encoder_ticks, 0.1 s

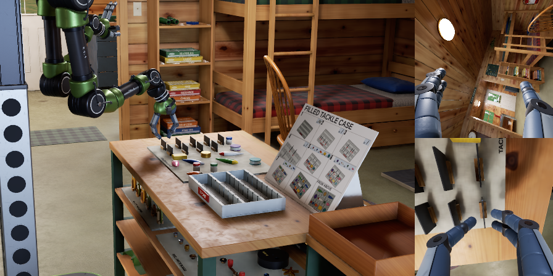R joints -36 3 99 -22 -71 -143, 465 17 67, -5 0 -100, -100 -1 5, 26, tips 0 -22 146, 12 21 147, -12 21 147. L joints 48 -6 143 0 -70 0, 410 588 478, 64 71 29, 19 22 -96, 126, tips 0 75 145, 12 -74 147, -12 -74 147. Torso joints 732. Base. Camera -250 -2331 718, 35 90 -26, 93 -36 1
1638,2084,3169,1800,1236,421,26,0,-22,146,12,21,147,-12,21,147,2598,1976,3678,2052,1253,2044,126,0,75,145,12,-74,147,-12,-74,147,732,0,0,2048

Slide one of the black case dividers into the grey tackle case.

1637,2082,3148,1794,1255,436,15,0,-17,146,12,15,147,-12,15,147,2598,1976,3678,2052,1253,2044,126,0,75,145,12,-74,147,-12,-74,147,732,0,0,2048
